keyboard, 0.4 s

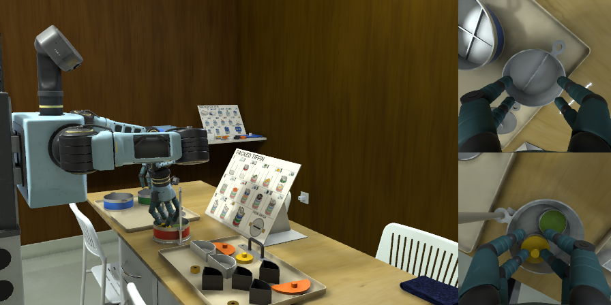R -212 458 1398, 8 98 16, 88 0 -47, 27, tips 19 -21 131, 19 21 131, -19 16 132, -19 -17 132. L -339 431 1826, 0 100 0, 41 0 91, 66, tips 18 41 131, 19 -40 131, -19 -41 131, -19 41 131. Base. Camera 524, 0 16 99, 100 -1 0

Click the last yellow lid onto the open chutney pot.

R> d1 r82 middle 0 6 0 ring 0 -7 0
